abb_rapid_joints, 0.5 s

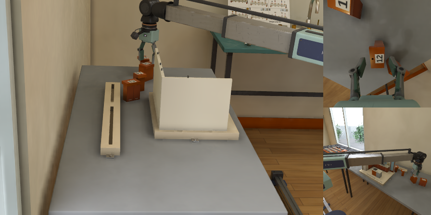R joints 41 92 258 257 0 -92 -91, 783 -643 71, 0 0 -100, 76 -65 0, 61. Torso joints 662. Camera 896 1551 717, -8 -93 -37, -100 6 5
MoveAbsJ [41.3,91.9,257.5,257.2,0.0,-91.7,-91.0], vmax, fine, tool0;
g_MoveTo 60.7;
Set_torso [662.4];

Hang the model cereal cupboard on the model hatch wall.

MoveAbsJ [41.3,90.4,257.3,256.9,0.0,-90.1,-91.0], vmax, fine, tool0;
